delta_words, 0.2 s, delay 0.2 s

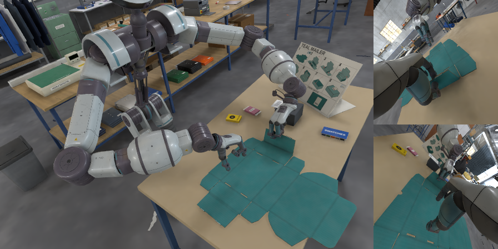R 83 760 721, 22 97 -8, 79 -13 60, 52, tips 22 8 154, 22 104 155, 8 55 92. L 305 818 883, -5 96 -26, 67 23 71, 0, tips 26 -48 132, 31 -65 135, 9 -56 79. Base. Camera 1673, -10 60 80, 99 17 0

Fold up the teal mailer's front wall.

R left 23 up 9 away 40 tipaway 6 cw 18 tipright 13 close 5t500504499i500497495m500500502 L left 4 up 33 near 3 ccw 2t503488494i500512492m500499500 B500500500
